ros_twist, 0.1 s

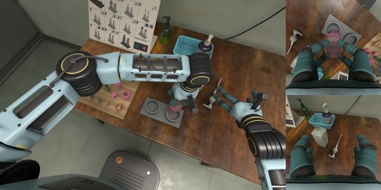R 548 -291 221, 86 19 -47, 21 -98 0, 112, tips 19 -66 131, 19 66 131, -19 66 131, -19 -66 131. L 470 -102 180, 2 0 -100, -49 87 -1, 18, tips 19 17 130, 19 -18 131, -19 -18 131, -19 17 130. Base. Camera 211 -41 711, 39 14 -91, 36 -93 1

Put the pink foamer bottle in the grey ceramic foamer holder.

right_twist: {linear: {x: 0.000, y: 0.000, z: 0.000}, angular: {x: 0.00, y: 0.00, z: 0.00}}
right_gripper: {position: 0.112}
right_thumb: {thumb_x: 0.000, thumb_y: 0.000, thumb_z: 0.000}
right_index: {index_x: 0.000, index_y: 0.000, index_z: 0.000}
right_middle: {middle_x: 0.000, middle_y: 0.000, middle_z: 0.000}
right_ring: {ring_x: 0.000, ring_y: 0.000, ring_z: 0.000}
left_twist: {linear: {x: -0.018, y: -0.011, z: -0.012}, angular: {x: 0.00, y: 0.00, z: 0.00}}
left_gripper: {position: 0.003}
left_thumb: {thumb_x: 0.000, thumb_y: 0.000, thumb_z: 0.000}
left_index: {index_x: 0.000, index_y: 0.000, index_z: 0.000}
left_middle: {middle_x: 0.000, middle_y: 0.000, middle_z: 0.000}
left_ring: {ring_x: 0.000, ring_y: 0.000, ring_z: 0.000}
cmd_vel: {linear: {x: 0.000, y: 0.000}, angular: {z: 0.00}}
